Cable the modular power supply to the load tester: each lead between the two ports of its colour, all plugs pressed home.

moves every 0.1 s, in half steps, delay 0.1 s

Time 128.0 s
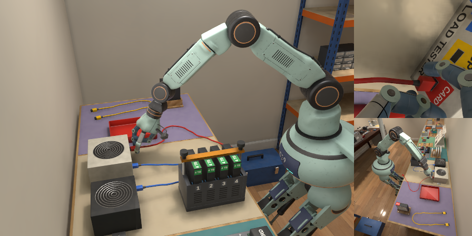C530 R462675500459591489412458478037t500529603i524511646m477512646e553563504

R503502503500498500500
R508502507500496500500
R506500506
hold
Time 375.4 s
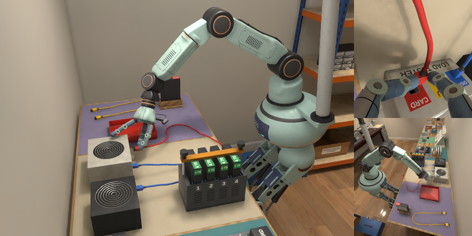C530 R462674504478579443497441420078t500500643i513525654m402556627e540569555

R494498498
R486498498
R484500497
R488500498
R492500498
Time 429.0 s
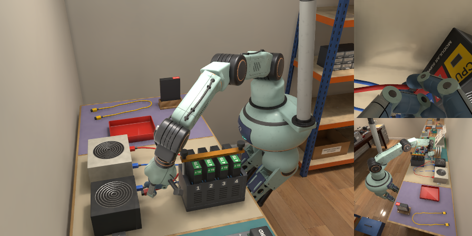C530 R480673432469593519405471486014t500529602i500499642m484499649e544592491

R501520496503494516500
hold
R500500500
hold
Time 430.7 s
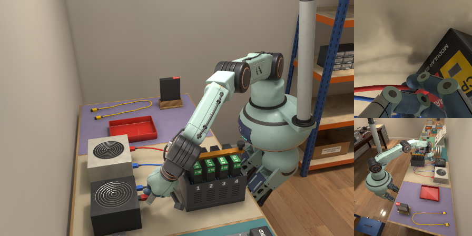C530 R477676431459588524409461487014t500528603i500499642m484499649e545599489

R494500498
R494500500
R494500500
hold
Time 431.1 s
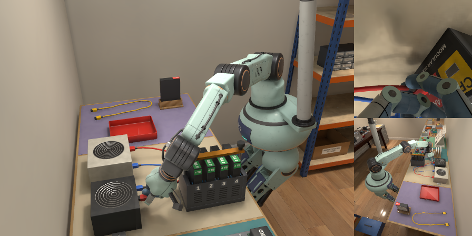C530 R477676430459588524409461487016t500529602i499497641m483498649e545601489

hold
R494500498
R492498499
R490500499
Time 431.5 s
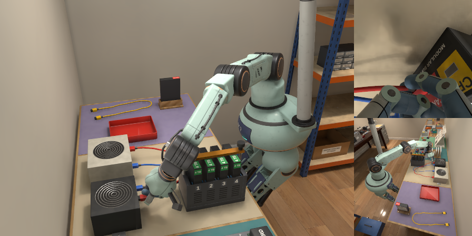C530 R476676430459588524409461487017t500528603i499496640m483497649e545602488

R490500499i506507505
R490500499i511515508
R490498499i515522510
Ri513528509
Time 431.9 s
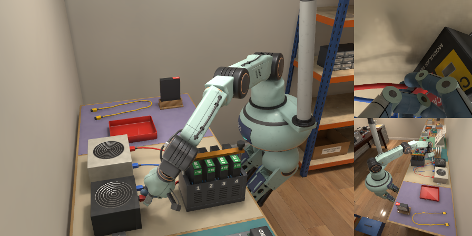C530 R476676430459588524409461487016t500529602i506497643m488496647e545604488

Ri509531507
Ri507530507
hold
hold
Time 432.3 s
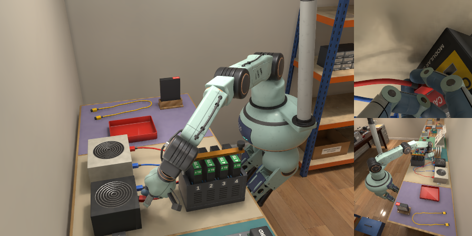C530 R476676430459588524409461487015t500529602i508500645m490497647e545603488

R485496501498494499500
R484496503494488498500
R485496508492486498500
R484494510490486497500
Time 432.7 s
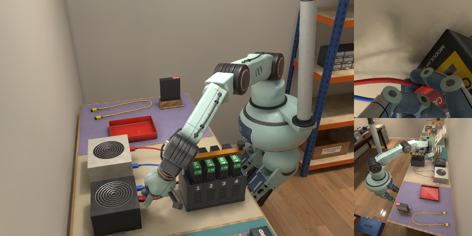C530 R476676430459589519409462482015t500528603i508500645m491497647e544595491

R483496507490488497500
R483496507492490498500
R483498507496494499500i486500494
R484498503
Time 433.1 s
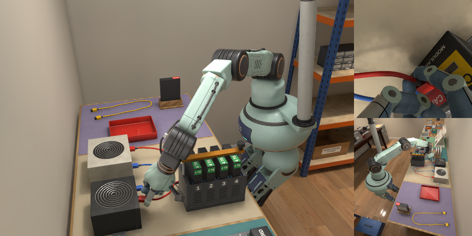C530 R476675431460591511410464476016t500529602i514503648m497496644e543588494

hold
Ri488503496m505505499
Ri489509498m492504505
Ri485515498m486508508
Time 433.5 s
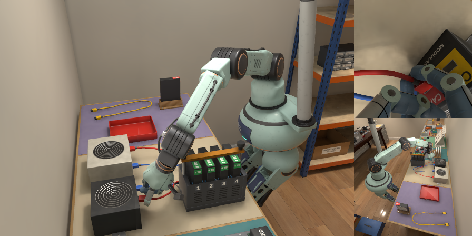C530 R475675431460591510410464476016t500528603i512498646m496493643e542588494

Rm481511510
Ri487517498m481515508
Ri490518499m488513505
Ri493520500m505499498
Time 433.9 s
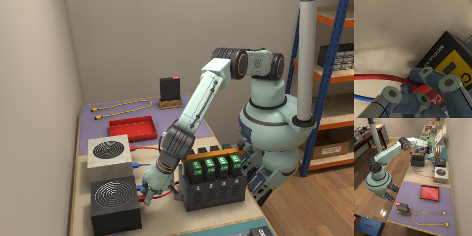C530 R475676431460591510410464475024t500529602i508498645m477505653e543589494

Ri497523501m512492495
Ri500525502m513490494
Ri502526503m508494496
Ri504528505m510494495
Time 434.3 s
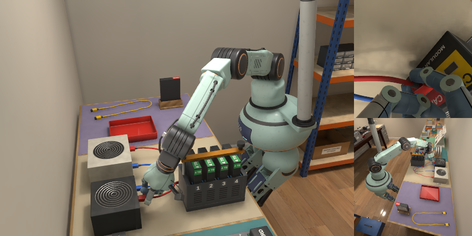C530 R476676431461591511410464475019t500529602i509499644m485499649e543588494

Ri505528506m512493493
Ri505528506m513494493
Rm504499498
Ri502527505m496504503
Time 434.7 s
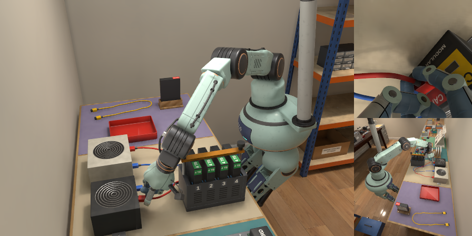C530 R476676432461591511410464475017t500528603i512501647m496493643e543588494

R487498502i500526505m490508506
R486498504i499525504m486511508
R485498508i498525503m491506504
R485498508i498524501m499500500
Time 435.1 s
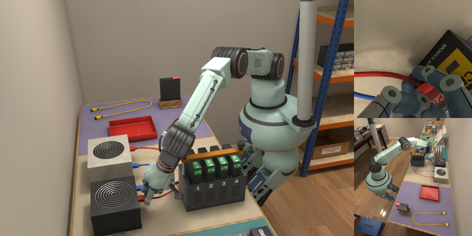C530 R476675432461591511410464475021t500529602i512500648m485501650e542587495

R485498506i497524500m505496497
R485498506i496523499m506496497
Ri495522498m504497498
Ri494521499
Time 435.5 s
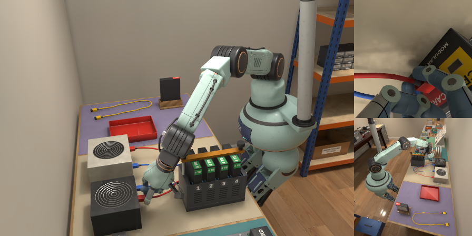C530 R475676433461591510410464475019t500529602i512501646m488498648e542587495

Ri493521500
R486496504i492520502
Ri491520503
Ri489519503
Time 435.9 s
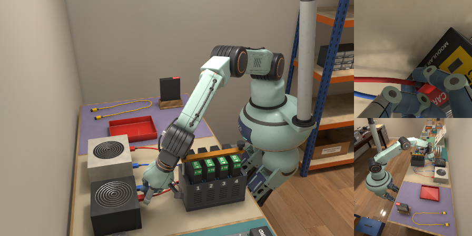C530 R475676433461591510410464475017t500528603i511501645m489497647e542587495

hold
R486498504i492520502
R484500503i494522501m501500500
R482500503i497523500m502500499
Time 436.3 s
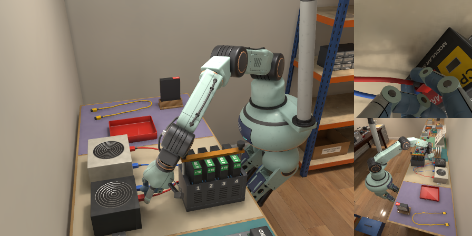C530 R475675432461591510410464475016t500529602i508499647m489497647e542587495

R480500502i500525499m503500499
Ri501525499m504500499
Ri503526500m504500499
Ri507529503
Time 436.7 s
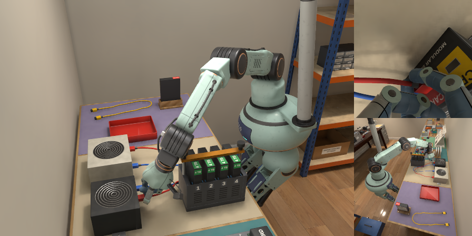C530 R475676432461591511410464475015t500528603i509499643m490497647e542588495

hold
hold
R487494500
R492494499
